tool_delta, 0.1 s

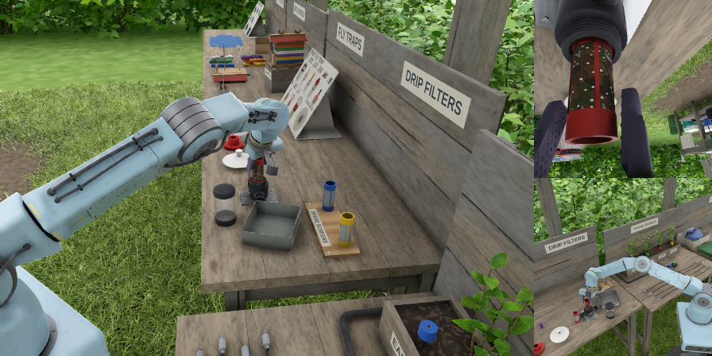R -41 554 1055, -26 91 33, -77 1 -64, 46. Camera 669, 0 49 87, 100 -1 0

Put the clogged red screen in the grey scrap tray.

R499496498500500500494
